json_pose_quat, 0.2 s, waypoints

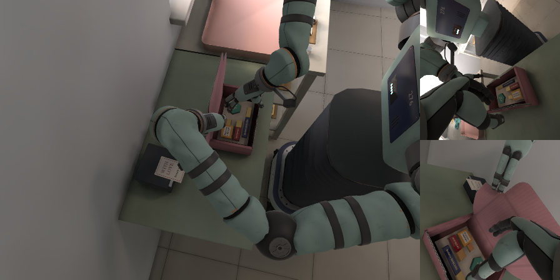R 466 18 153, -7 -5 -100, 96 27 -8, 81, tips 13 -9 104, 18 84 105, 4 85 105. L 553 125 206, 26 -27 -93, 83 55 7, 30, tips 13 -18 105, 18 -61 105, 4 -61 105. Base. Camera 480 389 819, 9 -35 -93, -98 -21 -2
{"right": {"position": [0.466, 0.018, 0.153], "rotation": [0.014, -0.605, -0.795, 0.042], "gripper": 0.081, "thumb": [0.013, -0.009, 0.104], "index": [0.018, 0.084, 0.105], "middle": [0.004, 0.085, 0.105]}, "left": {"position": [0.553, 0.125, 0.206], "rotation": [0.181, 0.472, 0.861, -0.057], "gripper": 0.030, "thumb": [0.013, -0.018, 0.105], "index": [0.018, -0.061, 0.105], "middle": [0.004, -0.061, 0.105]}, "base": [0.000, 0.000, 0.000]}

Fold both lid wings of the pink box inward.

{"right": {"position": [0.446, 0.013, 0.206], "rotation": [0.008, -0.374, -0.922, 0.099], "gripper": 0.053, "thumb": [0.013, 0.003, 0.105], "index": [0.018, 0.066, 0.105], "middle": [0.004, 0.066, 0.105]}, "left": {"gripper": 0.029, "index": [0.018, -0.060, 0.105]}, "base": [0.000, -0.001, 0.000]}
